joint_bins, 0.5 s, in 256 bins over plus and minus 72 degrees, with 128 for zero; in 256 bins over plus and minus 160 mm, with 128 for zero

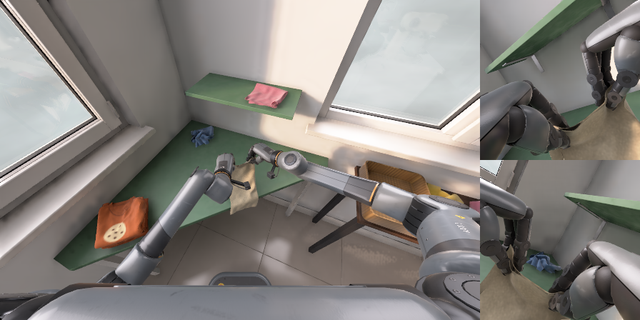R joints 37 53 -65 88 -63 3 137, 594 -45 959, 24 43 -87, 75 49 45, 0, tips 16 38 124, 24 50 125, 6 49 126, -13 48 121. L joints 3 17 -28 113 159 51 -130, 563 36 956, 49 -12 -86, -87 -10 -48, 0, tips 16 -41 125, 24 -54 126, 6 -52 126, -13 -48 121. Torso joints 771. Base. Head 0 50. Camera 127 0 1521, 64 0 -77, 0 -100 0

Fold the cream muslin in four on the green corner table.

120 105 145 103 130 140 106 0 128 128 128 128 128 128 128 128 128 128 128 128 134 127 131 111 129 116 131 0 128 128 128 128 128 128 128 128 128 128 128 128 128 128 128 128 128 128
